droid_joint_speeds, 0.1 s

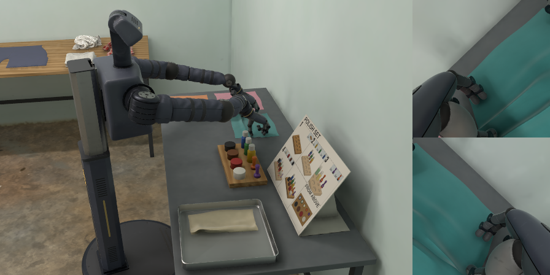R joints 76 -1 -102 52 46 -59 80, 683 31 15, 3 0 -100, 99 -12 2, 46, tips 15 17 124, 24 77 126, 6 78 126, -10 40 66, -21 39 59. L joints 67 29 -77 51 74 -40 -1, 730 227 15, 2 -1 -100, -93 36 -2, 48, tips 15 -15 124, 24 -78 126, 6 -77 125, -10 -40 66, -21 -39 59. Torso joints 669. Base. Camera -227 -1595 1070, 31 80 -50, 93 -37 -1

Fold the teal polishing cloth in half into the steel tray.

[0.00, 0.02, 0.00, 0.05, -0.02, -0.02, 0.03, 0.35, 0.000, 0.000, 0.000, 0.000, 0.000, 0.000, 0.000, 0.000, 0.000, 0.000, 0.000, 0.000, 0.000, 0.000, 0.000, 0.00, 0.00, 0.00, 0.01, -0.01, 0.00, 0.02, 0.43, 0.000, 0.000, 0.000, 0.000, 0.000, 0.000, 0.000, 0.000, 0.000, 0.000, 0.000, 0.000, 0.000, 0.000, 0.000, 0.000, 0.000, 0.000, 0.00]
